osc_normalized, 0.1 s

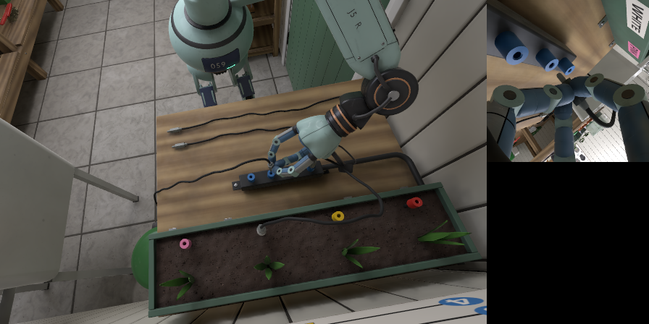R 566 23 866, 5 -77 -64, 13 -63 76, 0, tips 0 -2 139, 9 5 144, -12 1 145. Base. Camera 747 -68 1353, -40 4 -92, 28 96 -8

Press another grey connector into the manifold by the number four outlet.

[0.000, 0.000, 0.000, 0.000, 0.000, 0.000, 1.00, 0.000, 0.000, 0.000, 0.000, 0.000, 0.000, 0.000, 0.000, 0.000, 0.000, 0.000, 0.000]
